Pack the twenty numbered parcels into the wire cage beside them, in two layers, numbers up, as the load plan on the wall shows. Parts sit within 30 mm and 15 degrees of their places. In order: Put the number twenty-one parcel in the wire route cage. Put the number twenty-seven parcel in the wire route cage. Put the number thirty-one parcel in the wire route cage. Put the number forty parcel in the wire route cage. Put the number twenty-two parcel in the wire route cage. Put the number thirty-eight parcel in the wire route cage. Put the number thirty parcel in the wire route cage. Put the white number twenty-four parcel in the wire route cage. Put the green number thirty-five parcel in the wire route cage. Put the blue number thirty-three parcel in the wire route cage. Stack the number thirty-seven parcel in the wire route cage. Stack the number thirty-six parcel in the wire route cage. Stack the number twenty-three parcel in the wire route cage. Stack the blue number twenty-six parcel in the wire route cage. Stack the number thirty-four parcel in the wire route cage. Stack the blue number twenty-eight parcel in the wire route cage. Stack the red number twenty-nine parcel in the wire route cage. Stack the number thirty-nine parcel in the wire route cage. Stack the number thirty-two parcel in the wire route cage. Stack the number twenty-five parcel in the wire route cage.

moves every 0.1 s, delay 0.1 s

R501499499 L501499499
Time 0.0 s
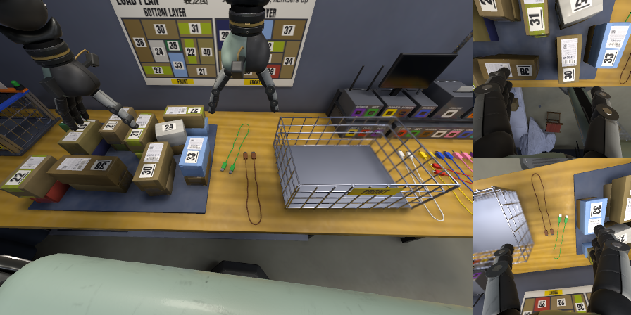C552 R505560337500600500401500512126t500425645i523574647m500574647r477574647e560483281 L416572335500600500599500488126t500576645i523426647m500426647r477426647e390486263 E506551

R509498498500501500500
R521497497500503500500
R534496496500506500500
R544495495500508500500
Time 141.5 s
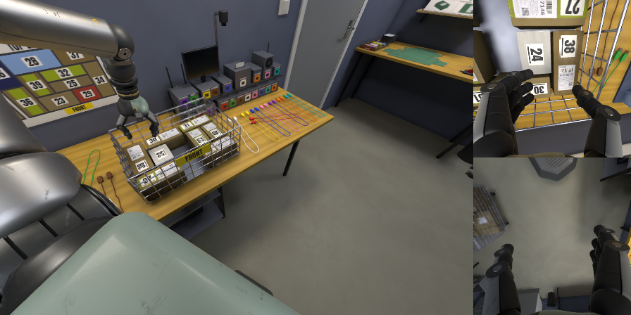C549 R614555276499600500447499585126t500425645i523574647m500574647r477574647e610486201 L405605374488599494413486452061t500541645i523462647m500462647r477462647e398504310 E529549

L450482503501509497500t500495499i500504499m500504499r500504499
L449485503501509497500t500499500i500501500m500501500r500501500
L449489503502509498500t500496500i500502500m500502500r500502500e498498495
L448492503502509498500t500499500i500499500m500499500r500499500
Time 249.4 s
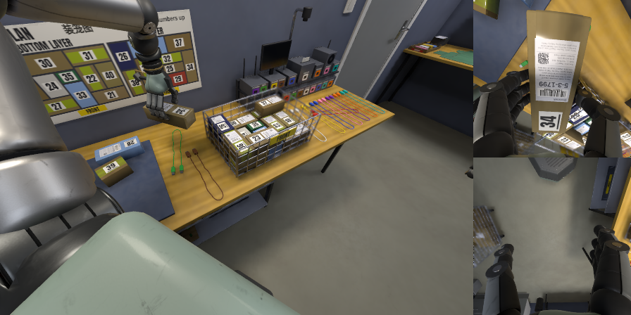C549 R613555276499600500447499585126t500425645i523574647m500574647r477574647e610486200 L435595392500600500539500592063t500541645i523461647m500461646r477461646e413502320 E529549

B525507419
B525507421
B524507424
B523507427
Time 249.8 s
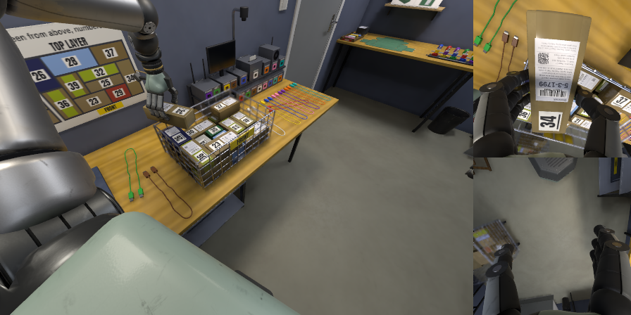C549 R613555276499600500447499585126t500425645i523574647m500574647r477574647e610486200 L435595392500600500539500592063t500541645i523461647m500461646r477461646e413501320 E529549

B522507430
B521506436
B519506443
B516505448
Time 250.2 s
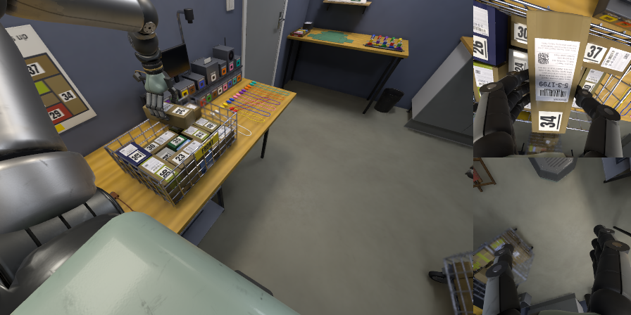C549 R613555276499600500447499584126t500425645i523574647m500574647r477574647e610486200 L435595392500600500539500592063t500541645i523461647m500461646r477461646e413501320 E529549

B513504456
B511504465
B508503473
B505502482
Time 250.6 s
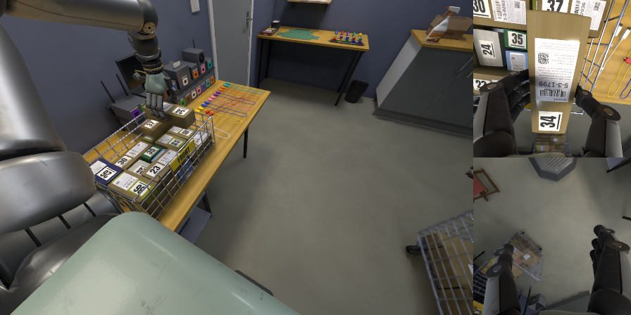C549 R613555276499600500447499584126t500425645i523574647m500574647r477574647e609486200 L434594392500600500539500592063t500541645i523461647m500461646r477461646e413501320 E529549

B503501492
hold
hold
hold
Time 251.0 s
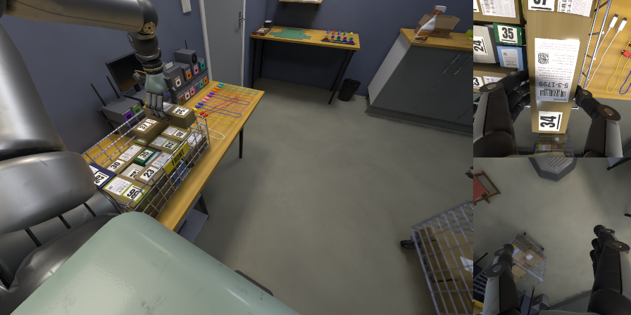C549 R613555276499600500447499584126t500425645i523574647m500574647r477574647e610486200 L435595392500600500539500592063t500541645i523461647m500461646r477461646e413501320 E529549

hold
hold
L502510501501500500500
L502522503
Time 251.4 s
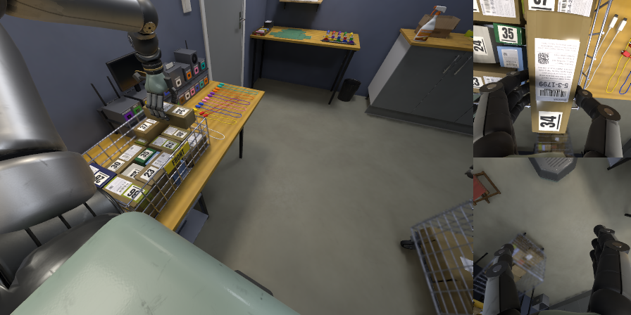C549 R613555276499600500447499584126t500425645i523574647m500574647r477574647e610486201 L435596392500600501539499592063t500541645i523461647m500461646r477461646e413502321 E529549

L501531502
L501535501501499500500
L501533500
L500528499
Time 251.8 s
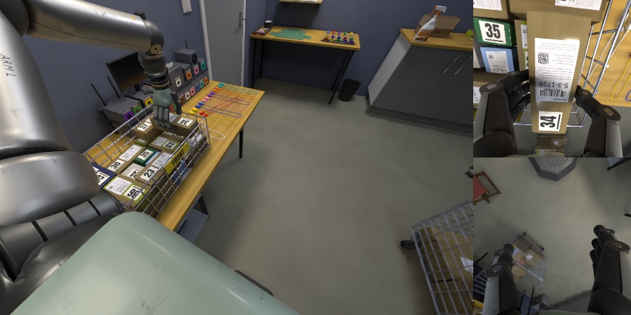C549 R613555276499600500447499584126t500425645i523574647m500574647r477574647e610486200 L435612393500600501538499592063t500541645i523461647m500461646r477461646e412509325 E529549

L500523498
L500519498
L501514499
L501509499
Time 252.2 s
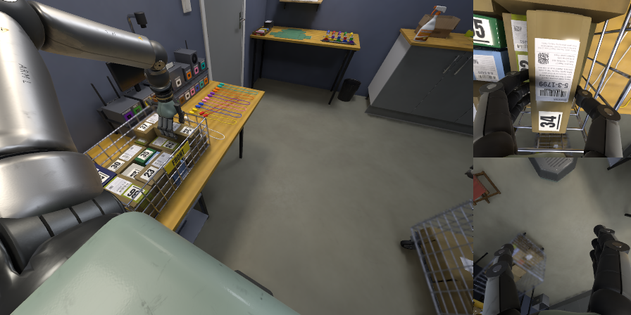C549 R613555276499600500447499584126t500425645i523574647m500574647r477574647e610486200 L435621393500600501538499592063t500541645i523461647m500461646r477461646e412514328 E529549

hold
L500499498
hold
hold
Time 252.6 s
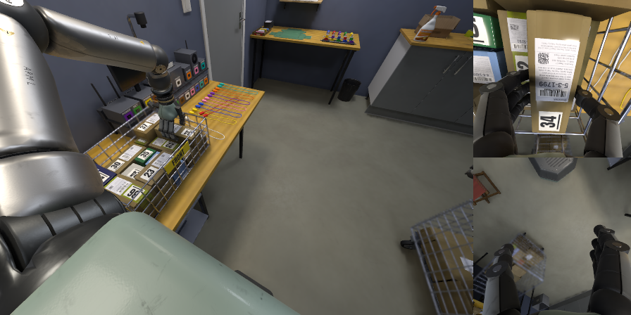C549 R613555276499600500447499584126t500425645i523574647m500574647r477574647e610486200 L435622393500600502538499592063t500541645i523461647m500461646r477461646e411514328 E529549

L500499499t500489499i500507500m500506500r500506500
Lt500496500i500502500m500502500r500502500
Lt500501500i500499500m500499500r500499500
hold
Li500499500m500499500r500499500
Lt500501500i500499500m500499500r500499500
Lt500502500i500497500m500497500r500497500
Lt500503500i500497500r500497500
hold
Lt500501500
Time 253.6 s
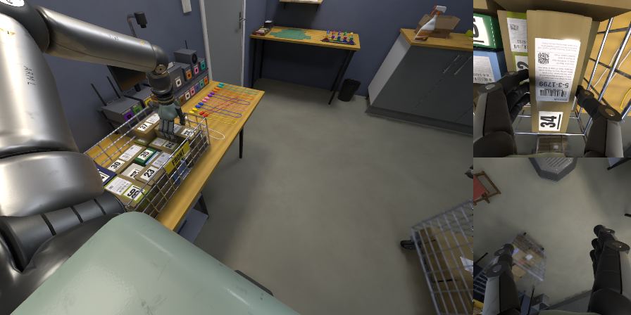C549 R613555276499600500447499585126t500425645i523574647m500574647r477574647e610486200 L435622393500600502538499592071t500546645i523456647m500457647r477456646e411514328 E529549

L500498499
L500493499503501498500
L500489499506501497500
L500490500510501495500
L500493501513500494500
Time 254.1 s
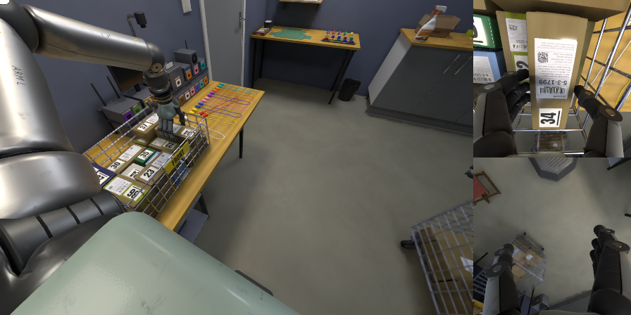C549 R613555276499600500447499584126t500425645i523574647m500574647r477574647e610486200 L435620394503600508539492592072t500546645i523456647m500456647r477456646e404514323 E529549

L501494502515500494500
L501495503515500494500
L501495503515500494500
L501495502515500494500e468528478
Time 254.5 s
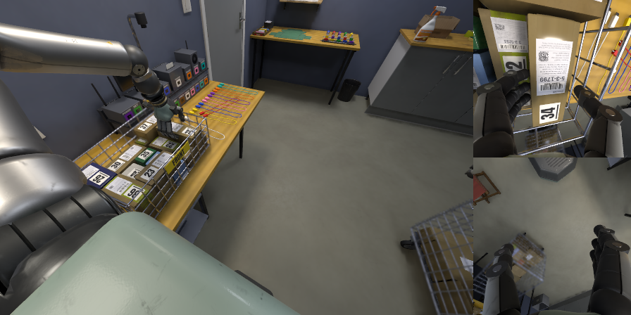C549 R613555276499600500447499585126t500425645i523574647m500574647r477574647e610486201 L436618396513595529537468587072t500546645i523456647m500456647r477456646e389521314 E529549

L502496502515500494500
L503496502515500494500
L503496503514500494500
L502496502512500495500i500501500
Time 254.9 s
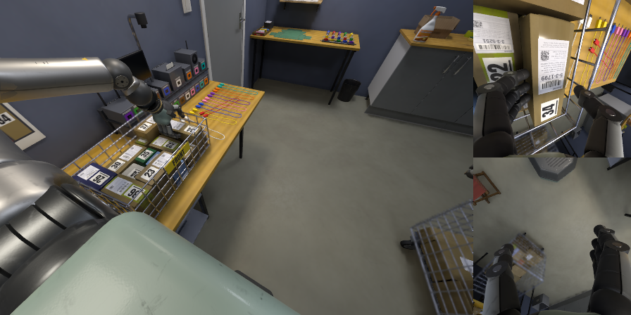C549 R613555276499600500447499585126t500425645i523574647m500574647r477574647e610486201 L438616398521584549533446577072t500546645i523456647m500456647r477456646e380529304 E529549

L501498500507500497500
hold
hold
hold
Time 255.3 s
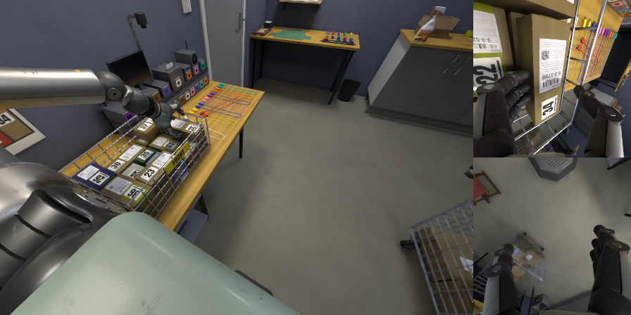C549 R613555276499600500447499585126t500425645i523574647m500574647r477574647e610486201 L438616399524579556531439573072t500546645i523456647m500456647r477456646e378528302 E529549

hold
hold
L499498498
hold
hold
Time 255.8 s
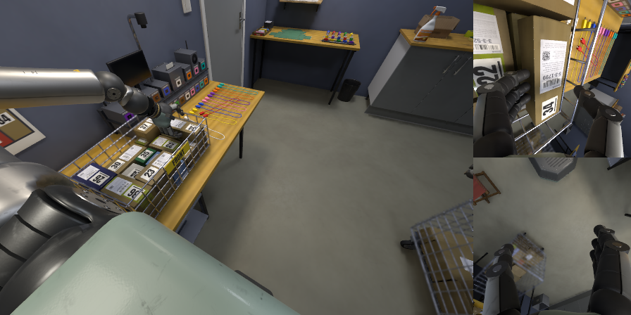C549 R613555276499600500447499584126t500425645i523574647m500574647r477574647e610486201 L438616399524579556531439573072t500546645i523456647m500456647r477456646e378528302 E529549

hold
L499496496t500504500i500496500m500497500r500497500
L498491492t500507500i500493500m500493500r500493500
L498484491i500493500
L497479492
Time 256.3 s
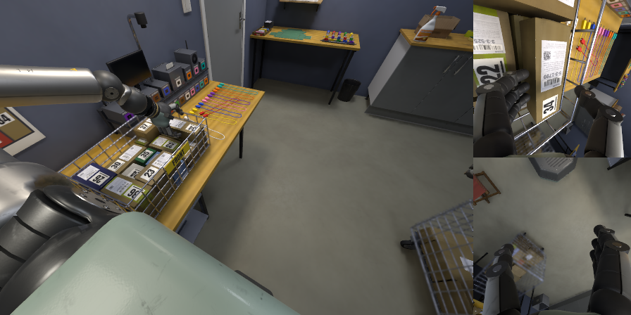C549 R613555276499600500447499585126t500425645i523574647m500574647r477574647e610486201 L437613397524579556531439573079t500549645i523452647m500452647r477452647e379524299 E529549

L492471494500498500500
L486467493500495500500
L474471488499488501500
L463481483497481501500
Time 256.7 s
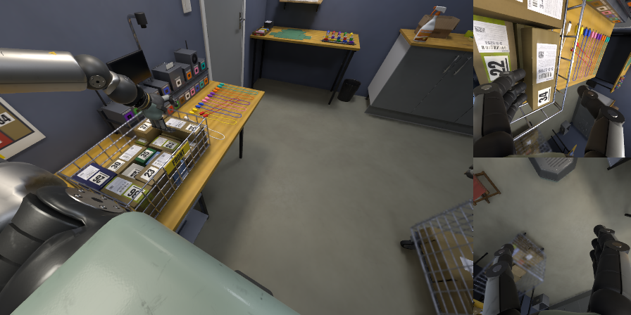C549 R613555276499600500447499585126t500425645i523574647m500574647r477574647e610486201 L432601394521579558527439574085t500552645i523449647m500449647r477449647e379514291 E529549

L458489480496475500500
L456495478496471500500
L457498477496470500500
L457499477496469500500
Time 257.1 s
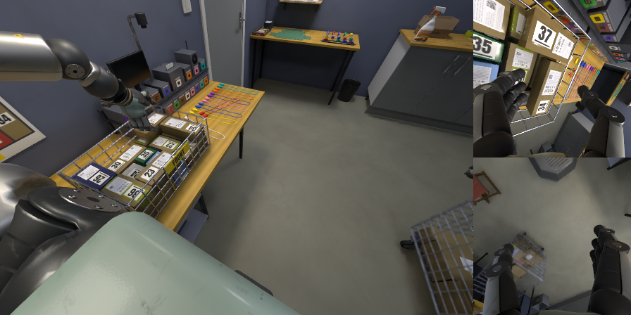C549 R613555276499600500447499585126t500425645i523574647m500574647r477574647e610486201 L413597386498582557496443582085t500552645i523449647m500449647r477449647e381507284 E529549

L458499476496469499500
L459499475496469499500
L460499474496470498500
L460499473496470497500
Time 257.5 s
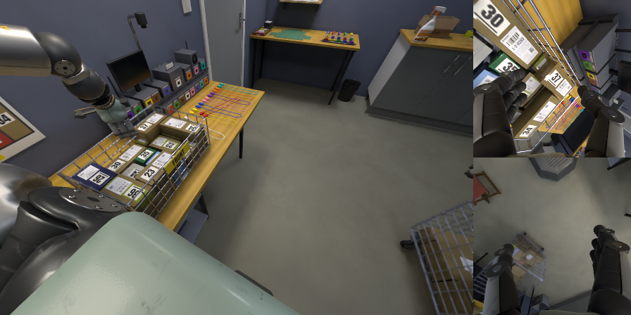C549 R613555276499600500447499585126t500425645i523574647m500574647r477574647e610486201 L393597376475586545457448574085t500552645i523449647m500449647r477449647e383503282 E529549

L460499472496469497500
L461499472497469497500
L461499470497469497500
L462499469497470496500
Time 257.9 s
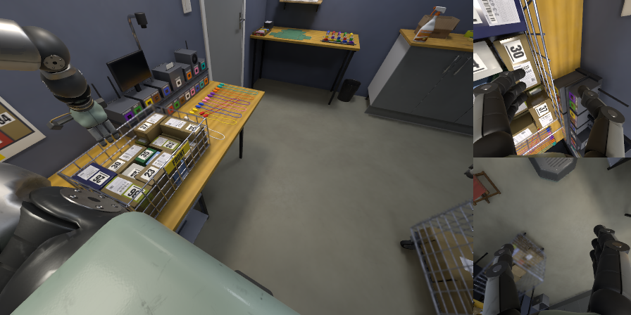C549 R613555276499600500447499584126t500425645i523574647m500574647r477574647e610486201 L375597363463589526425455548085t500552645i523449647m500449647r477449647e384501280 E529549

L463499468498470496500
L463499468499470496500
L463499466499469496500
L465499465500470496500
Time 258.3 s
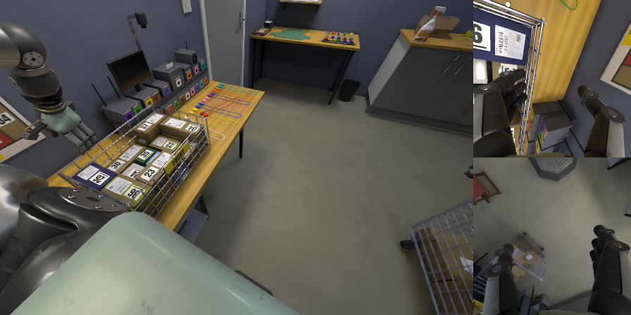C549 R613555276499600500447499584126t500425645i523574647m500574647r477574647e610486201 L358597349462592505408461510085t500552645i523449647m500449647r477449647e383501277 E529549

L465499464500470496500
L465498463501469496500
L466499461501469496500e501498495
L467499461501470496500e504495497
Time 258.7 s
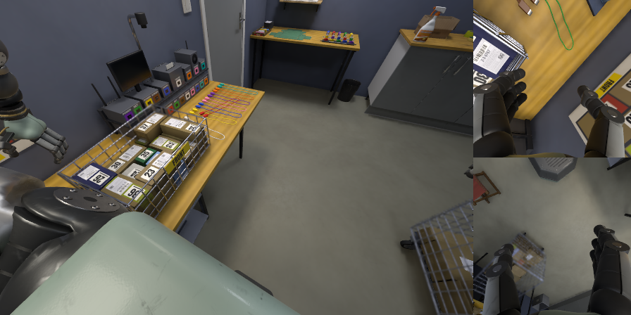C549 R614555276499600500447499584126t500425645i523574647m500574647r477574647e610486201 L343597333469595490412467466085t500552645i523449647m500449647r477449646e382502274 E529549

L468498460502470497500e499500494
L469499459503470497500e494506490
L471500458503470497500e496504492
L471499457503470497500e498502494
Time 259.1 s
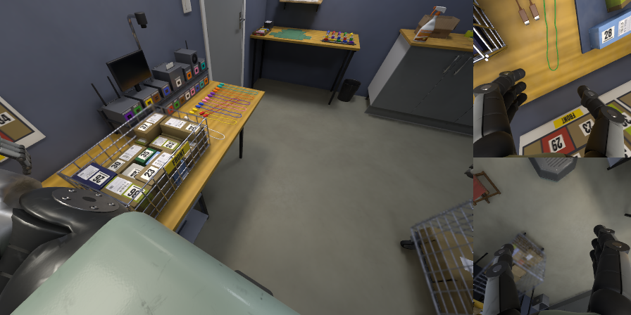C549 R614555276499600500447499584126t500425645i523574647m500574647r477574647e610486201 L329597316482596481435474429085t500552645i523449647m500449647r477449646e380503270 E529549

L472498457503470498500e495506492
L474499456504470498500e492510488
L475501455504470499500e493509489
L476502454504470499500e494508490
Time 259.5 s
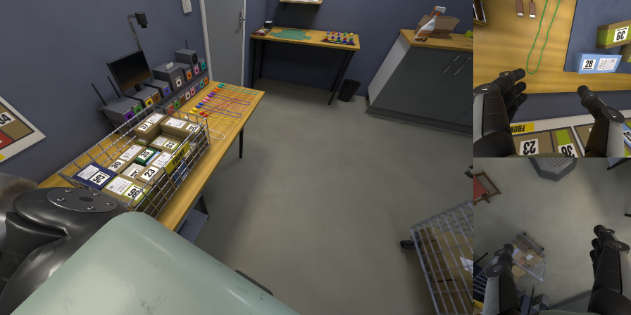C549 R614555276499600500447499585126t500425645i523574647m500574647r477574647e610486201 L317597297495598481474480406085t500552645i523449647m500449647r477449646e378506265 E529549

L477503454504470500500
L479505454504470500500
L480508454504470501500
L481510453504470501500
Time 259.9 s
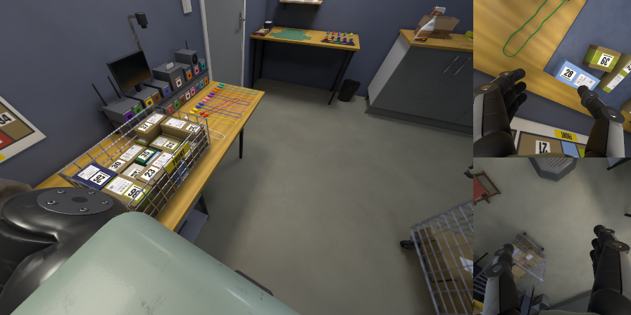C549 R614555276499600500447499585126t500425645i523574647m500574647r477574647e610486202 L307600277503599487520487403085t500552645i523449647m500449647r477449646e374513259 E529549

L484512454504470501500e493517483
L485515456503470502500e494518483
L487519457503470503500
L489523460503471503500
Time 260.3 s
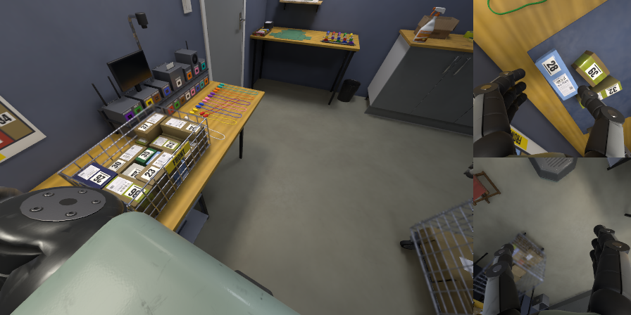C549 R614555276499600500447499584126t500425645i523574647m500574647r477574647e610486202 L299606258505600495562493422085t500552645i523449647m500449647r477449646e371522251 E529549

L491527463502471503500
L493530471501473503500
L496528482501478503500
L499523491501483503500
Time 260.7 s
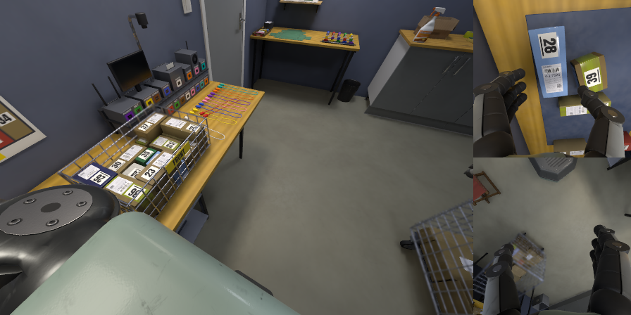C549 R614555276499600501447499585126t500425645i523574647m500574647r477574647e610486202 L295619244502600500589498454085t500552645i523449647m500449647r477449646e369534242 E529549

L500512496500491502500
hold
L501499500500500500500
hold
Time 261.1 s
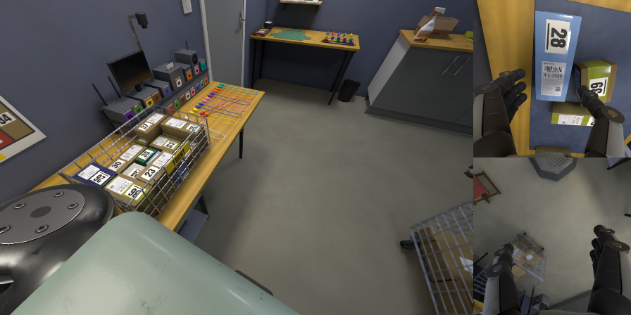C549 R614555276499600500447499585126t500425645i523574647m500574647r477574647e610486202 L295624243500600500594500465085t500552645i523449647m500449647r477449646e369536240 E529549

hold
hold
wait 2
L501498500
hold
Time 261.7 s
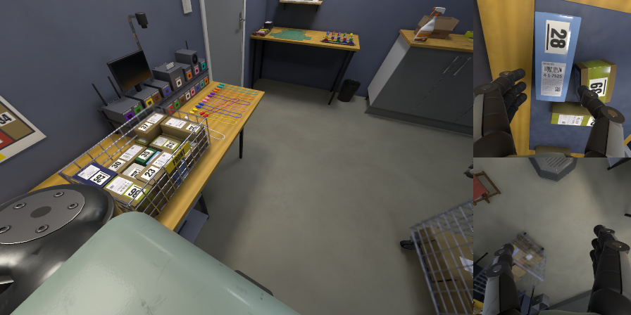C549 R614555276499600500447499585126t500425645i523574647m500574647r477574647e610486202 L295624243500600500594500465085t500552645i523449647m500449647r477449646e369536240 E529549

hold
hold
L499511499t500502500i500498500m500498500r500498500
L497523499500501501500t500504500i500497500m500497500r500497500
L497528500i500497500m500497500
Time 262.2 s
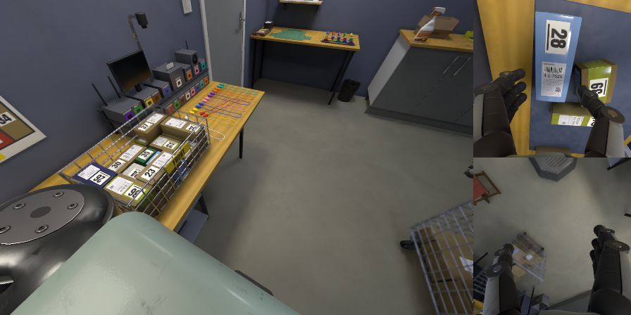C549 R614555276499600500447499584126t500425645i523574647m500574647r477574647e610486202 L294627243500600500594500465087t500553645i523448647m500448647r477448647e368540241 E529549

L499528500
L500524500499500500500t500501500
L501517499
L501508499
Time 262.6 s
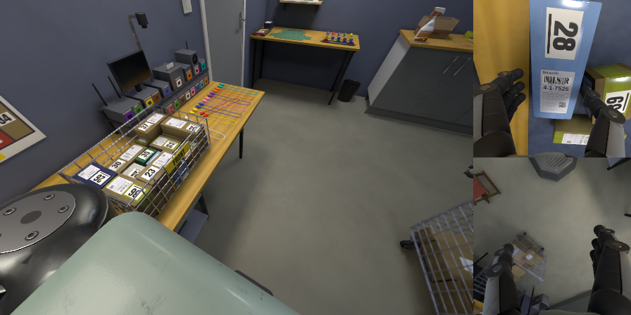C549 R614555276499600500447499584126t500425645i523574647m500574647r477574647e610486202 L294639243500600500593500464091t500556645i523446647m500446647r477446647e367547242 E529549

hold
hold
hold
Lt500498500i500501500m500502500r500502500
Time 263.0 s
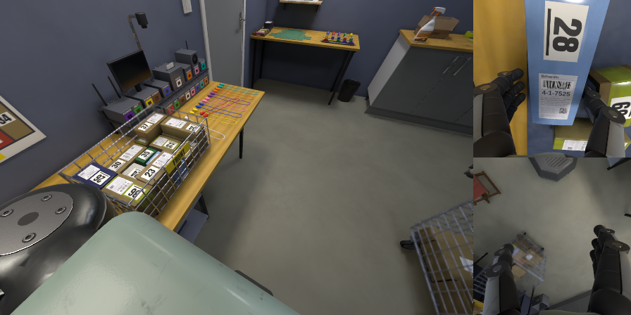C549 R614555276499600500447499585126t500425645i523574647m500574647r477574647e610486202 L294640243500600500593500464090t500555645i523447647m500447647r477447647e367547242 E529549

Lt500494500i500505500m500505500r500505500
Lt500491500i500508500m500509500r500509500
Lt500489500i500511500m500511500r500511500
Lt500501500i500499500m500499500r500500501
Lt500499500i500499500m500499500r500499500
Lt500494500i500501500m500501500r500501500
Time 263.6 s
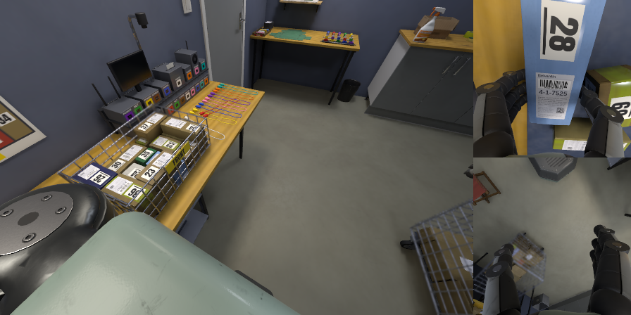C549 R614555276499600500447499585126t500425645i523574647m500574647r477574647e610486202 L294640243500600500593500464078t500550645i523453647m500454647r477454647e367547242 E529549

Lt500485499i500508500m500508500r500508499
Lt500485499i500508500m500509500r500508500
Lt500486499i500508500m500509500r500510500
L501496500t500486499m500509500
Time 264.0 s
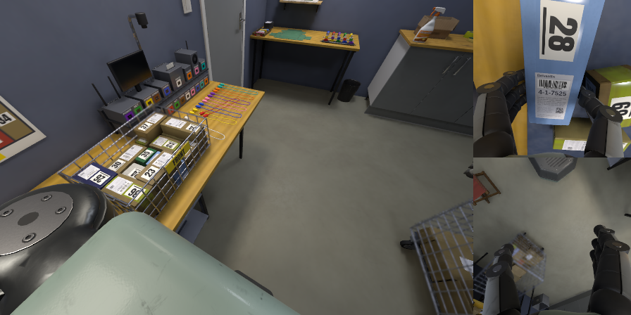C549 R614555276499600500447499584126t500425645i523574647m500574647r477574647e610486202 L294640243500600500593500464073t500546645i523456647m500456647r477455647e367547242 E529549

L501485501500501500500i500508499m500509499r500510499
L500471503500503500500t500485498
L501460511501508500500
L502456521501514500500
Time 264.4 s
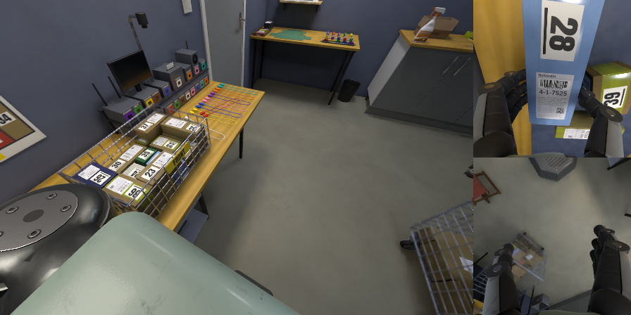C549 R614555276499600500447499585126t500425645i523574647m500574647r477574647e611486202 L294630245500600500591500459072t500547645i523457647m500457646r477457646e368540242 E529549

L502457531500519500500
L503462539500521500500
L504467544500523500500
L506472544500523500500
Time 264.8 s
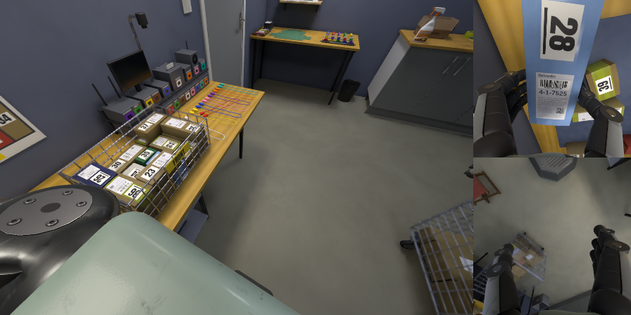C549 R614555276499600500447499585126t500425645i523574647m500574647r477574647e610486202 L294613261499600499574500432072t500547645i523457647m500457646r477457646e369528249 E529549

L508475546501523500500
L510477547501523500500e506479523
L512479547500523500500
L514482547500523500500
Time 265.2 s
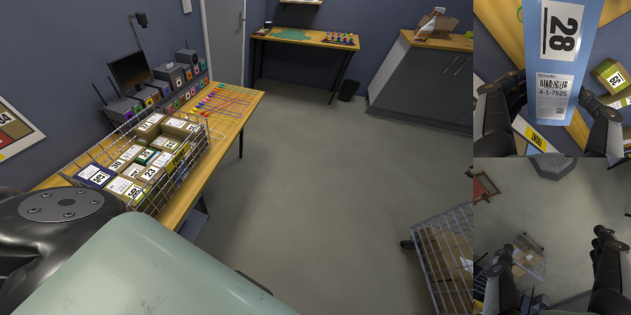C549 R614555276499600500447499584126t500425645i523574647m500574647r477574647e610486202 L299603282499600499545500411072t500547645i523457647m500457646r477457646e372518259 E529549

L516484548501524500500
L518486547501524500500
L520487546501524499500
L523489546500525499500
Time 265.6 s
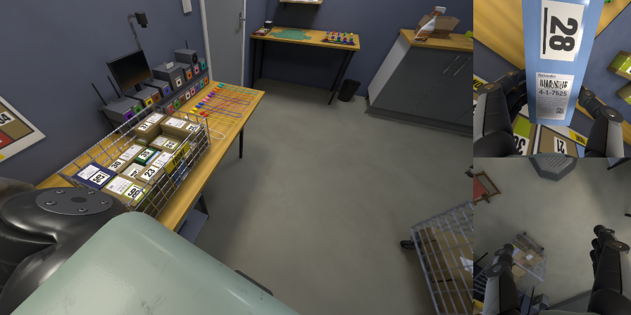C549 R614555276499600500447499584126t500425645i523574647m500574647r477574647e610486202 L306597304500600500510500400072t500547645i523457647m500457646r477457646e375512268 E529549

L525491546500525500500
L527492544501524500500
L529494542501525500500
L531495541501525500500
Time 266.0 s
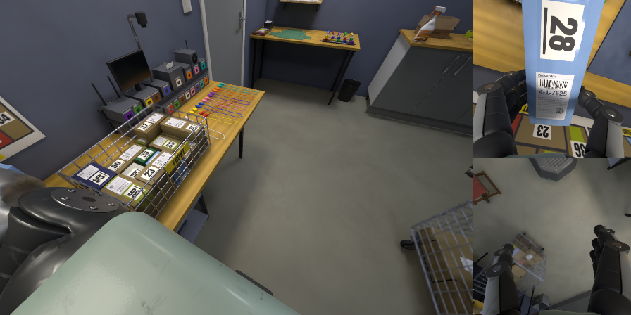C549 R614555276499600500447499584126t500425645i523574647m500574647r477574647e610486201 L318595324499600500472500404072t500547645i523457647m500457646r477457646e379507276 E529549

L534496540501525500500
L536497539500526500500
L537498536500527500500
L539498535500527499500
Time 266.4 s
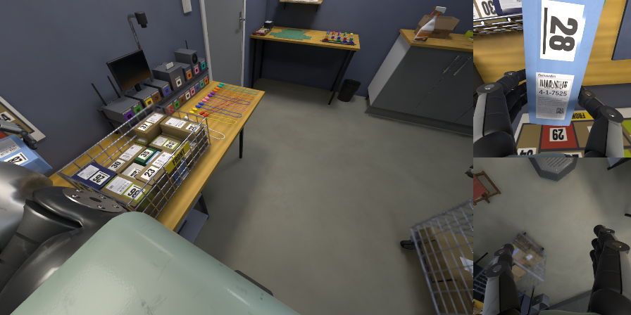C549 R614555276499600500447499585126t500425645i523574647m500574647r477574647e610486201 L334594341499600500436499423072t500547645i523457647m500457646r477457646e383503283 E529549

L541498532501526499500
L543498529501526500500e513489512
L544498527501527500500e514488513
L547498526500528500500
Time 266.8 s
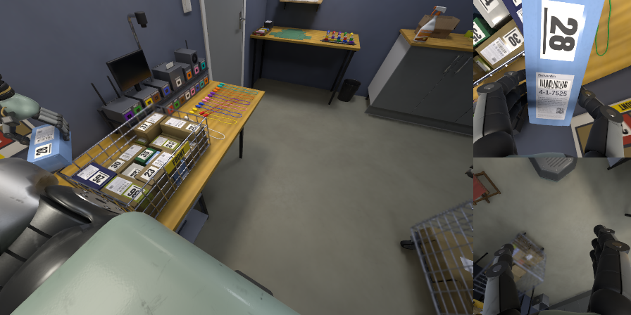C549 R614555276499600500447499585126t500425645i523574647m500574647r477574647e610486201 L352594355500600500411500455072t500547645i523457647m500457646r477457646e389498288 E529549

L548498523500527500500
L548498520500527499500
L549498517500528499500
L550498515500528500500
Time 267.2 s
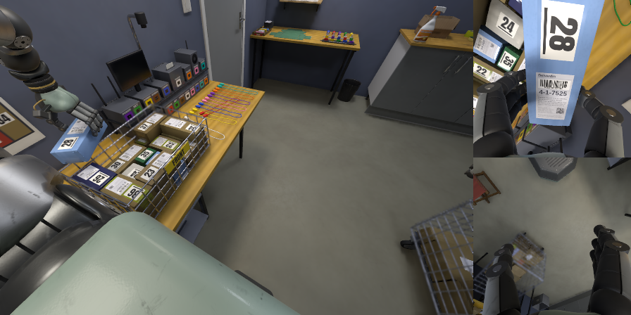C549 R614555276499600500447499585126t500425645i523574647m500574647r477574647e610486201 L373595365500600500400500496072t500547645i523457647m500457646r477457646e395494293 E529549

L549498512501527500500e511495508
L544498508501524500500e504499505
L537498505500520499500e500502505
L526498502500514499500e498504505
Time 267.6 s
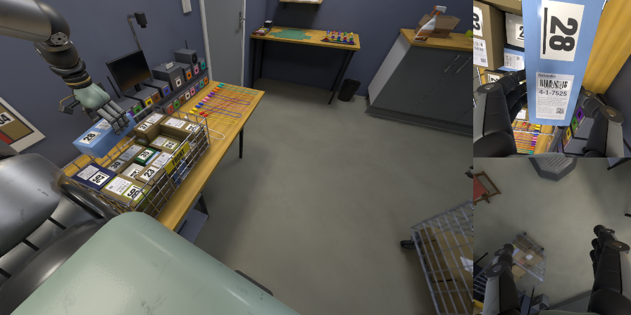C549 R613555276499600500447499585126t500425645i523574647m500574647r477574647e610486201 L393594369500600500405500532072t500547645i523457647m500457646r477457646e398493296 E529549

L514499500500507500500e499504503
L504498499500502500500
hold
hold
